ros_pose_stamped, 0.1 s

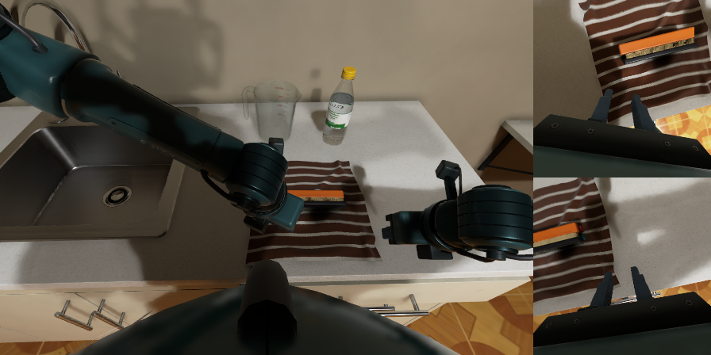R 350 -249 977, 43 0 -90, 0 -100 0, 32. L 378 -8 987, 33 -9 -94, -44 -89 -6, 34. Base. Head 0 48. Camera 108 0 1403, 67 0 -74, 0 -100 0
right_pose: {position: {x: 0.3501, y: -0.2490, z: 0.9767}, orientation: {x: -0.976, y: 0.001, z: -0.219, w: 0.001}}
right_gripper: {position: 0.0318}
left_pose: {position: {x: 0.3785, y: -0.0077, z: 0.9869}, orientation: {x: 0.958, y: -0.230, z: 0.172, w: 0.007}}
left_gripper: {position: 0.0340}
base: {forward: 0.0000, left: 0.0000, turn_left: 0.000}
head: {pan: 0.002, tilt: 0.838}

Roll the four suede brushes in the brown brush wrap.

right_pose: {position: {x: 0.3501, y: -0.2361, z: 0.9727}, orientation: {x: -0.976, y: 0.001, z: -0.219, w: 0.001}}
left_pose: {position: {x: 0.3660, y: -0.0020, z: 0.9808}, orientation: {x: 0.969, y: -0.160, z: 0.187, w: 0.005}}
base: {forward: 0.0002, left: 0.0002, turn_left: 0.000}
head: {pan: 0.002, tilt: 0.836}
